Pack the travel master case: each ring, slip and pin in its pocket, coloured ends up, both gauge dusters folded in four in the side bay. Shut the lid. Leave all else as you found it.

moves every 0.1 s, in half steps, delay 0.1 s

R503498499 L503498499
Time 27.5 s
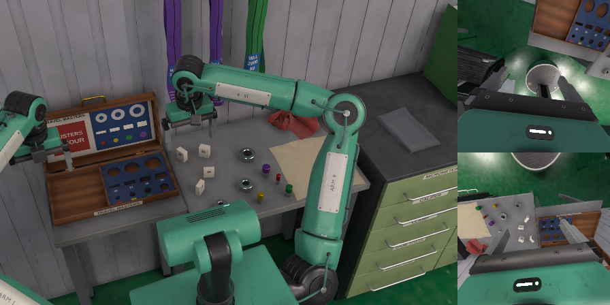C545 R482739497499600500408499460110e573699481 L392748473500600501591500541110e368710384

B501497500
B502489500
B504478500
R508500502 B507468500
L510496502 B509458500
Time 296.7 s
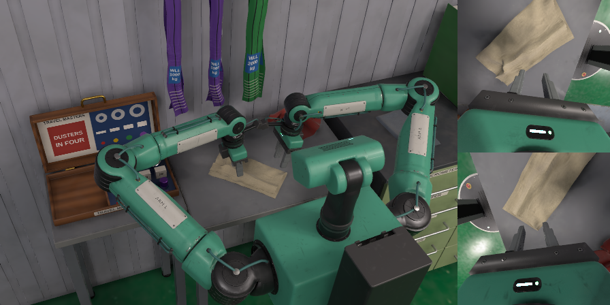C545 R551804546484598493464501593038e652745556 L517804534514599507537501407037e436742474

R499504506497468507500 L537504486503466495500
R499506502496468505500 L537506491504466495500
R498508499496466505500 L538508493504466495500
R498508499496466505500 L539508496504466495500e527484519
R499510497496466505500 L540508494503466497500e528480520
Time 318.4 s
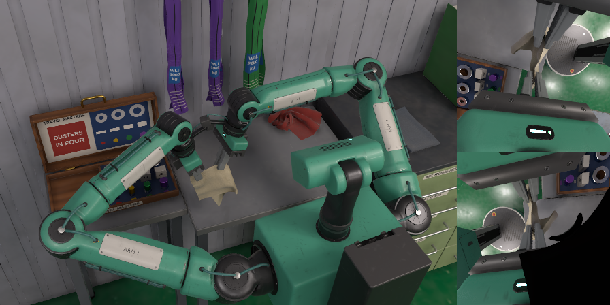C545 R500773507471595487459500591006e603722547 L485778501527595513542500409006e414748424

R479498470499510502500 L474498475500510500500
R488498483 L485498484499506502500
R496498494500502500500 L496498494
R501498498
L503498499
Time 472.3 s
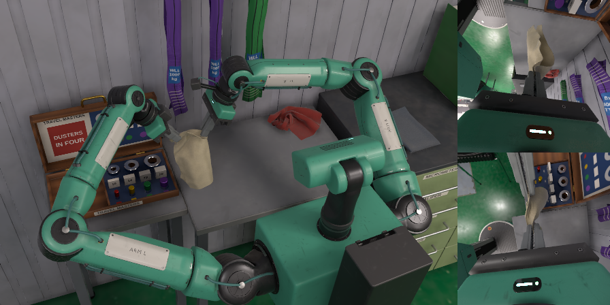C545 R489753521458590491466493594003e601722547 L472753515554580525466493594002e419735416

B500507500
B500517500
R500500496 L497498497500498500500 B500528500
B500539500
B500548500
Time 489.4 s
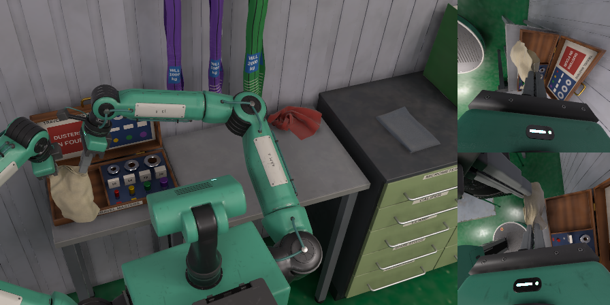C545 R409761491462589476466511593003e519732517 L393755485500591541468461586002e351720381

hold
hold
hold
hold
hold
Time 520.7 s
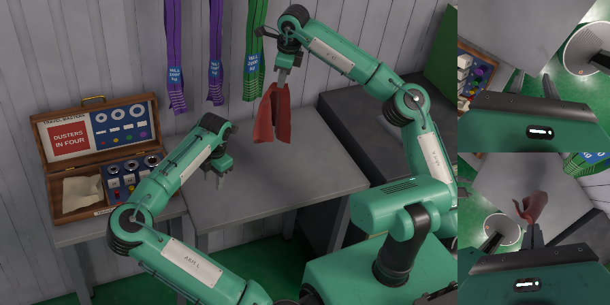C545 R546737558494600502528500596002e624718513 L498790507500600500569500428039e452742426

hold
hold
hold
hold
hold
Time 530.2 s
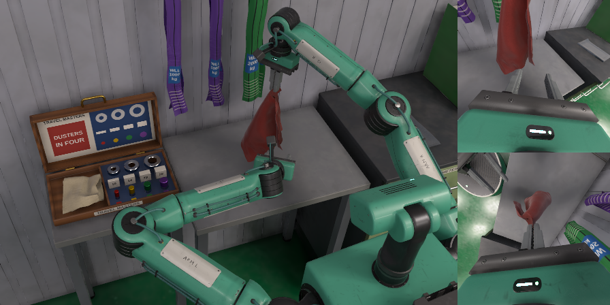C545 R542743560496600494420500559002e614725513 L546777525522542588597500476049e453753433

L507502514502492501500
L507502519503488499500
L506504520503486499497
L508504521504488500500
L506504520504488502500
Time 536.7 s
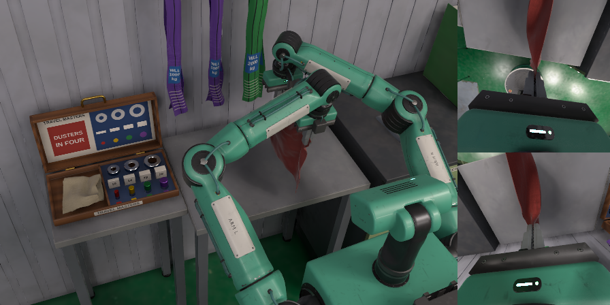C545 R547760562499600502406499467002e629731522 L564757518496599512594500534002e492727460

R501500498500496500500 L502496496
hold
hold
hold
hold
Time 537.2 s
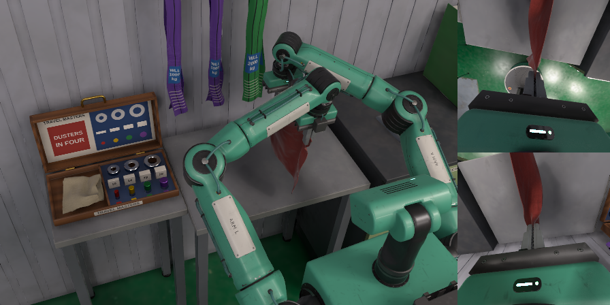C545 R547760562499600502407500464002e629732522 L564756518497599510593500536002e493726461

R499498497
R497498497 L499500497
hold
hold
hold
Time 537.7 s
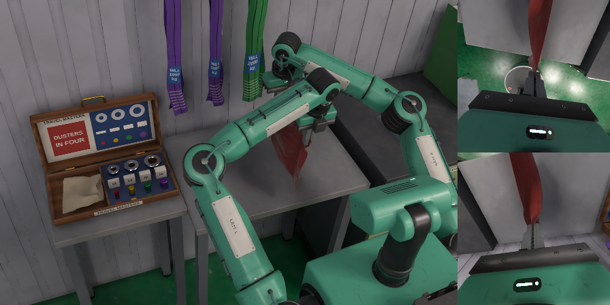C545 R547760562499600502407500464002e629732522 L564757518497599510593500536002e493726461

hold
hold
hold
hold
hold
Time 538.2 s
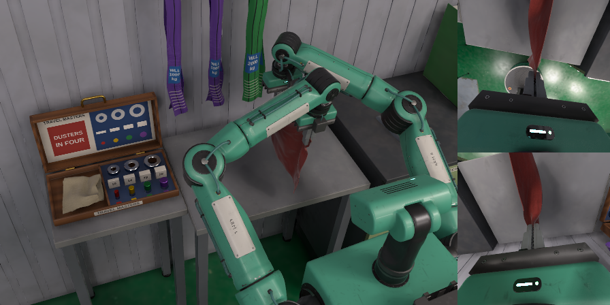C545 R547760562499600502407500464002e629732522 L564757518497599510593500536002e493726461

hold
hold
hold
hold
hold
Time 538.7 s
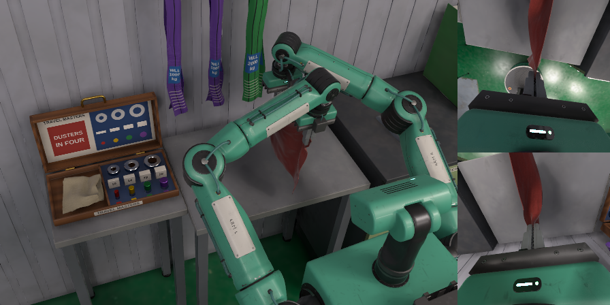C545 R547760562499600502407500464002e629732522 L564757518497599510593500536002e493726461

hold
hold
R504502495 L503502495
R508508493503500499500 L508506493499500497500
R516514490502500496500 L516516490500500496500
R523522489503500495500 L522524486499500493500
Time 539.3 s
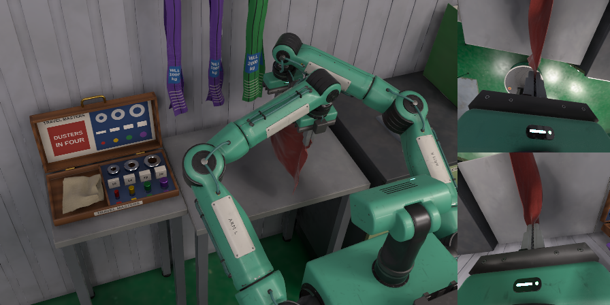C545 R548761561499600503407500464002e630732523 L564757518497599510593499535002e493727461

R525528485503500493500 L524530482499500493500
R519532482504500491500 L520532481500500491500
R503534484502500490500 L504534482500500491500
R485534484502500492500 L488534483502500492500
R474532486503500493500 L474534484502500492500
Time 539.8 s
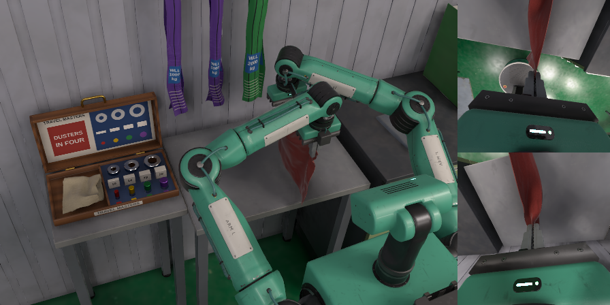C545 R552769558506600506407508465002e635734525 L569766514504599509593493535002e490732462

R471528487503500495500 L470530484502500492500e457524482
R470526488503500495500 L469528486503500495500
R472526489503500495500 L471528487503500495500
R471528487503498495500 L471528487503500495500
R470526488 L469528486503500495500
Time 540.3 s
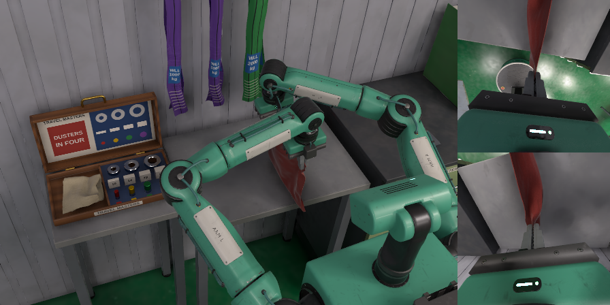C545 R545777555512599508407514465002e626737524 L562775510510599511593486535002e478739457

R468524488502500496500 L469526486
R471524487 L467526485499500497500
R469524486503500499500 L466524487
R467522485 L465524486
R467522485 L466524484
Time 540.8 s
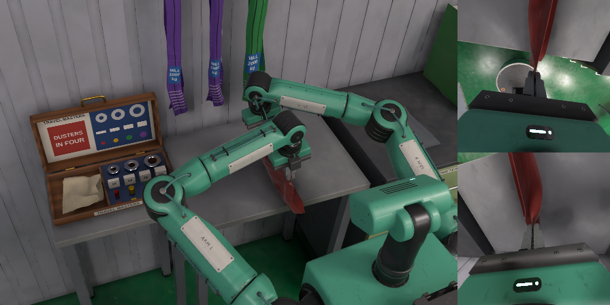C545 R536785552515598509408517465002e617740522 L552782507514598512592483535002e469746451

R467522485 L466524484
R467522485 L465522486
R467522485 L466522484
R466522487498500504500 L466522484501500503500e477512474
R467522485497500505500 L466524484499498506500e479508475
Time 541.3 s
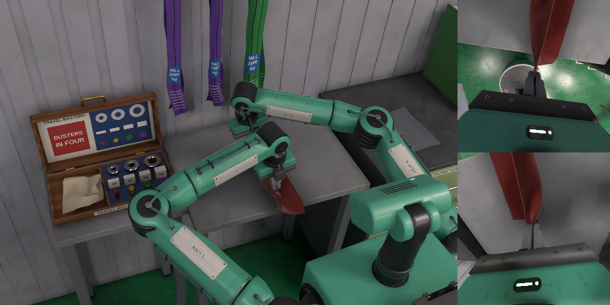C545 R526791548515598509408517465002e608744519 L543789503514598512592483534002e461751444

R469522486498500508500 L466522487497498507500e484508482
R473518487498500508500 L473520487497500507500
R482512492497500505500 L480514491497500505500
R490508493498500504500 L488508492498500504500
R497502497
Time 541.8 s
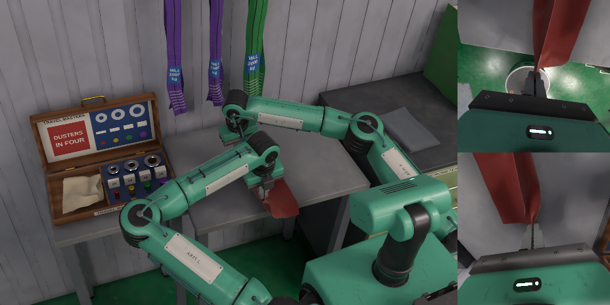C545 R518797545509599507407511465002e603748518 L534795500508599510593488535002e457753439

hold
L503498499
R503498499
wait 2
R504498500 L504498500
R506498501
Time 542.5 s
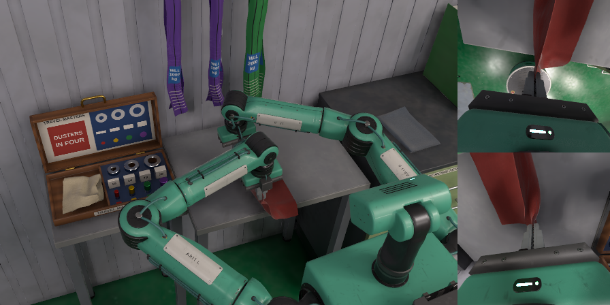C545 R517798545509599507407511465002e603748517 L533796500508599510593489535002e456753438

L504498500
hold
hold
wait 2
R504498500499498502500 L504498500501500503500
R506500501 L508498502500500504500
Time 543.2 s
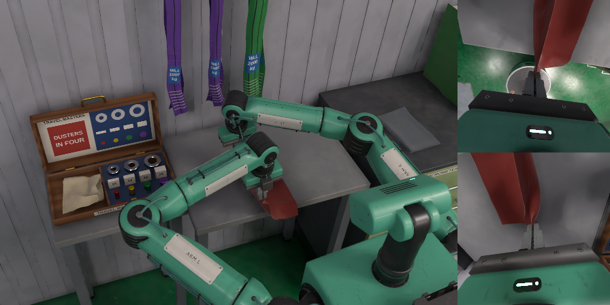C545 R518798545509599507407510465002e603748518 L533796500508599510593489535002e456753439

R511502501497500505500 L512500503497500507500
R513502501498500508500 L515502505495500511500
R515502505498500510500 L519502507496500514500
R516502503496500509500 L522502506496500514500
R516504503496500509500 L522504506496500514500
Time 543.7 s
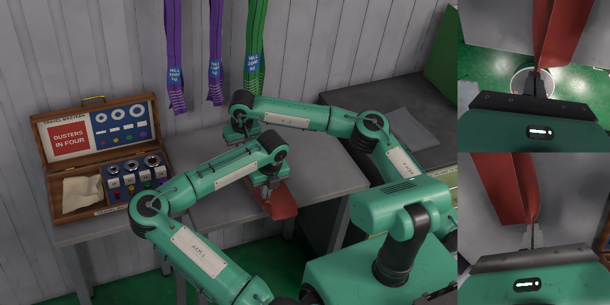C545 R520799546503600505407504464002e608749521 L537796501499600507594499535002e461751444

R516506503496500509500 L522506506496500514500
R517506506498500510500 L522508506496500514500
R521508507498500510500 L525510507496500514500
R523510506496500509500 L526510510496500514500
R523512506496500509500 L526512510496500514500
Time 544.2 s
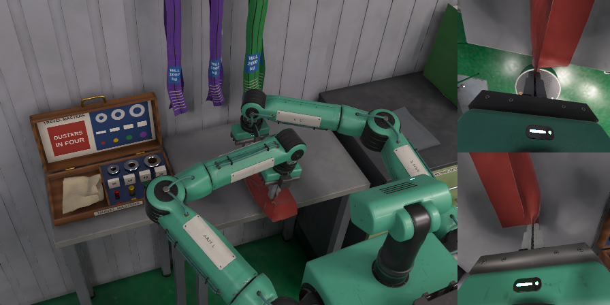C545 R524801548494600502407495465002e617751525 L542799503487599503593512535002e470748453

R523512508496500509500 L525514507496500514500
R523512506496500509500 L525514507496500514500
R522512506497500507500 L525514507496500514500e546490530
R522512506498500508500e529510509 L525514507494500513500e547476526
R522514506498500508500 L523514506494500513500e549470523
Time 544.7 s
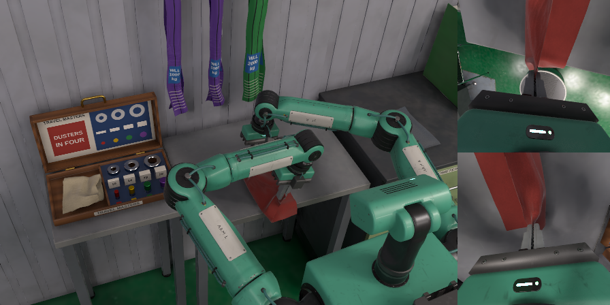C545 R530805550487599498407487465002e627755529 L549803506474597498591525534002e481746462

R522514506497500507500 L520514505496500514500e547480522
R519516507497500507500 L519516507496500514500e544498525
R519516507497500507500 L519516507496500514500e544502525
R520516505497500505500 L520518505496500514500e550488521
R518516504497500505500 L520518505496500514500e553480518
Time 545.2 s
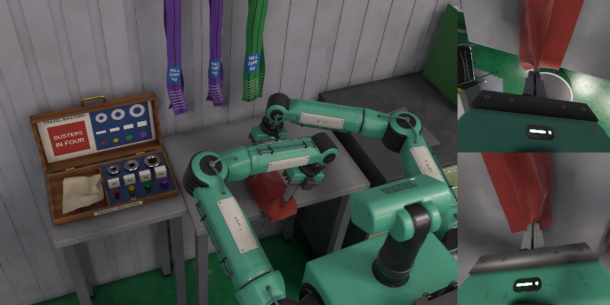C545 R536809553480598496408480465002e636758532 L555808509463593493587537533002e494741468

R518516504499500506500 L518518504496500514500e551490519
R516520503499500506500 L516520503496500514500e548502520
R517522506497500505500 L515522505494502513500e552496517
R514520504 L515522505494502513500e555490514
R514518502499500502500 L514522502497500512500e549496514
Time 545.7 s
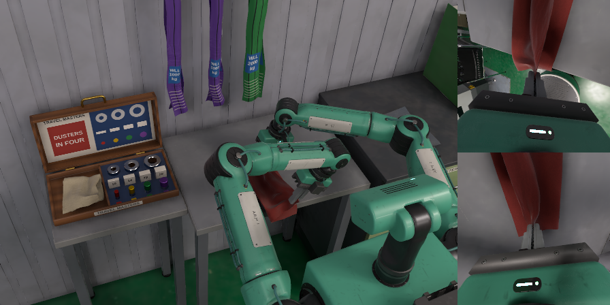C545 R540815555475597494409475466002e643763533 L559814510451587489582549530002e508738473

R511518501 L513520501498500510500
R506514501 L508516502498500508500
R503508499 L504512500
R501502498 L501504498499500502500
hold
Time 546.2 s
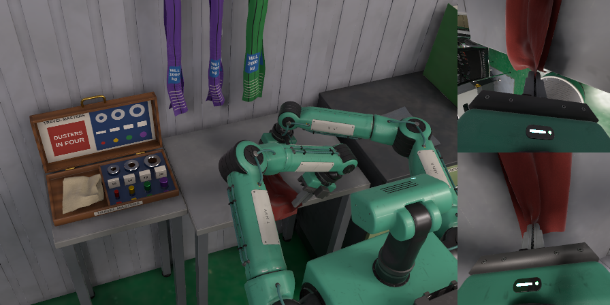C545 R543819556475597494410474466002e646765534 L562819511445583487578556529002e517739476

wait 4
R497496497 L497498497
L495498496
R497498497
hold
hold
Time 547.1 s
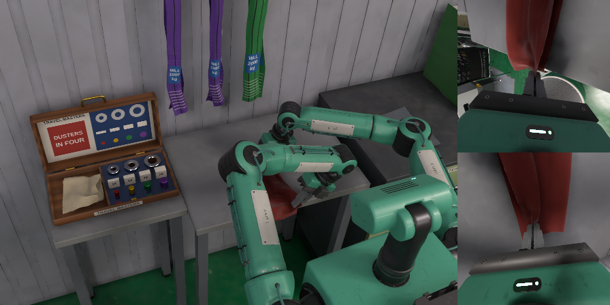C545 R542819555475597494410474466002e646765534 L561819511445583487578556529002e516739476

R499502497502500501510 L501500498500500500510
R499506497
R503504499
R504502500500500500510 L501498498500500500510
R506500501 L503498499
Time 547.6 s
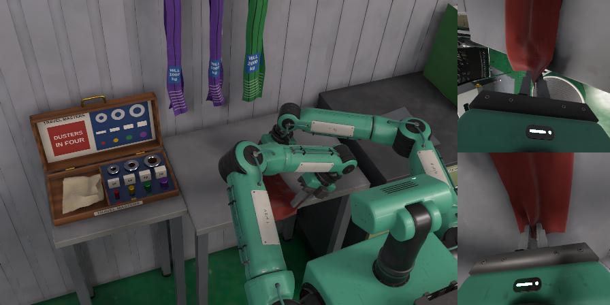C545 R542820555474597495410474466012e646765534 L562819511445583487578556529012e517739476

R508502502 L503498499
R508502502 L504494502
R508500502 L508490502
R509494500 L510484502
R507484499 L512480503
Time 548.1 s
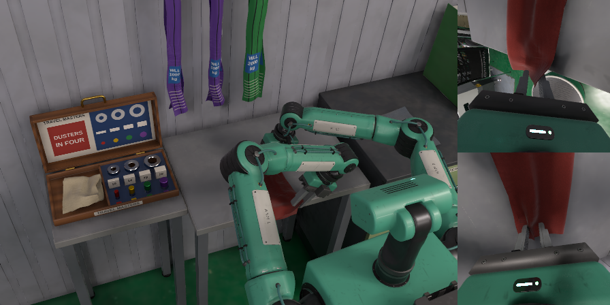C545 R544820556474597494410474466022e648765534 L563818512445583487578556529022e518739476

R504474500 L513476501
R503466499 L513474501
R503460499 L513472501
R503460499 L508472502
R501476498 L504480500
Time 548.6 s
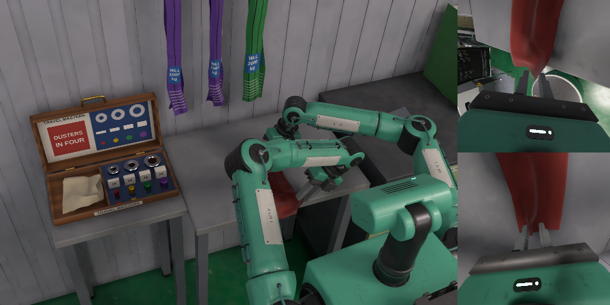C545 R546813557474596494410474466022e649762534 L566812513445583487578556529022e521737476

R498490499 L501492498
hold
R499498497
hold
hold
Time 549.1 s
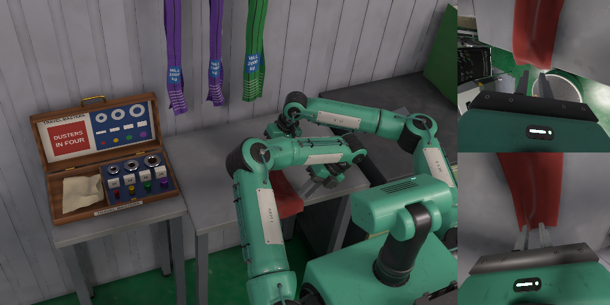C545 R546810557474597494410474466022e649761534 L567810513445583487578556529022e521736476

hold
hold
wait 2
B498500500
B489500500
B474500500
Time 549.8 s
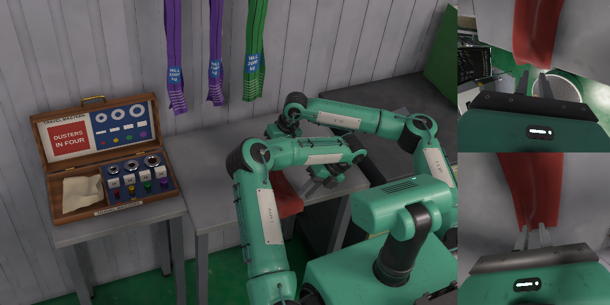C545 R546810556475597494410474466022e649761533 L567810513445583486578556529022e521736476

B462500500
B460500500
R500496496500500500500 B469500500
B485500500
hold
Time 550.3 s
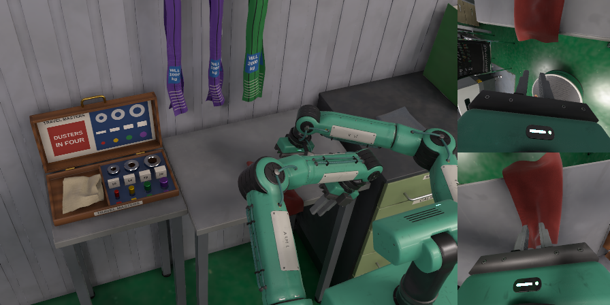C545 R554809539474596495410474466022e656761518 L575809496445583487577556529022e528736460

hold
hold
hold
hold
hold
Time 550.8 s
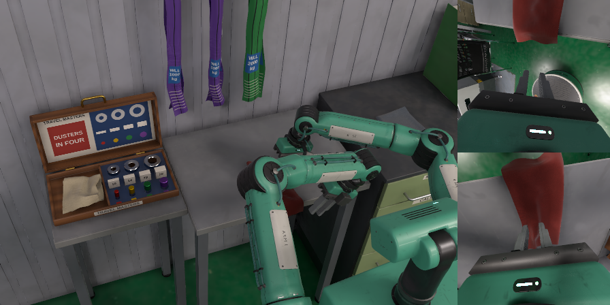C545 R553810540474597494410474466022e656761518 L574810497445583487578556529022e528736460

hold
hold
hold
R502496496500504500500 L495496496501504498500
R504494495498508499505 L491496496501508498504
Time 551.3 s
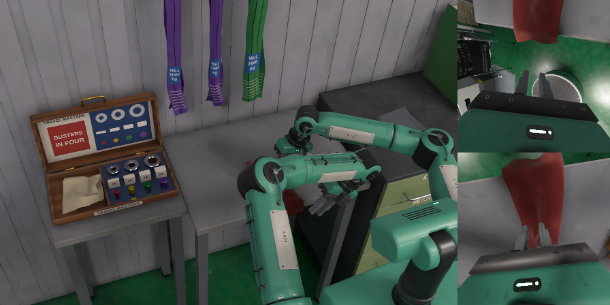C545 R553810540474597494410474466022e656761517 L574810497445583487578556529022e528736459

R508490493498514499500 L481494493502514496500
R511488490496520498509 L476492491502520496507
R516486490496524500500 L470488488503524495500
R516484490494526499504 L468488488503528495504
R518484491494526499500 L466488487503528495500
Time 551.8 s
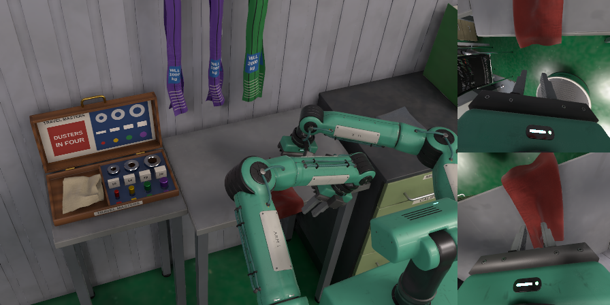C545 R556808539474596495405473483035e659760517 L568808495447585498584553515034e520733457

R516484490496526498505 L467490489503528493504
R517486488496526500500 L467490489503528493500
R517488483495526502503 L468490488503528495504e451488473
R519492478497526507500 L470492488503528497500
R521496474499526511500 L471496491506528501500
